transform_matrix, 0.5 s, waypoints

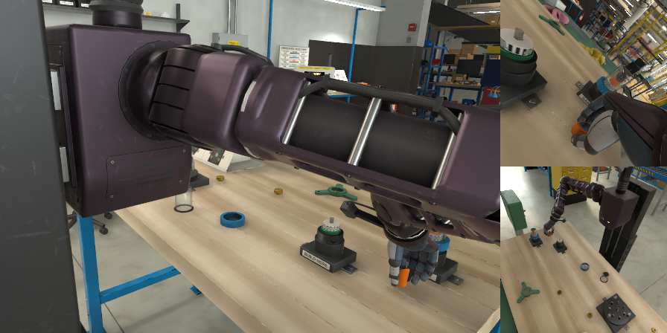R 408 -271 29, 0 0 -100, 100 7 0, 18, tips 13 24 104, 17 54 105, 4 54 105, -10 49 102, -23 50 91. Base. Camera -154 -488 380, 65 70 -29, 74 -67 4
matrix: -0.068 0.998 -0.002 0.408 0.998 0.068 0.003 -0.271 0.003 -0.002 -1.000 0.029; gripper: 0.018; thumb: 0.013 0.024 0.104; index: 0.017 0.054 0.105; middle: 0.004 0.054 0.105; ring: -0.010 0.049 0.102; little: -0.023 0.050 0.091
base: 0.000 0.000 0.000

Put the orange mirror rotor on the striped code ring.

matrix: -0.637 0.771 -0.004 0.406 0.771 0.637 0.001 -0.235 0.003 -0.003 -1.000 0.073; gripper: 0.003; thumb: 0.014 0.034 0.102; index: 0.017 0.047 0.103; middle: 0.004 0.050 0.104; little: -0.023 0.051 0.091
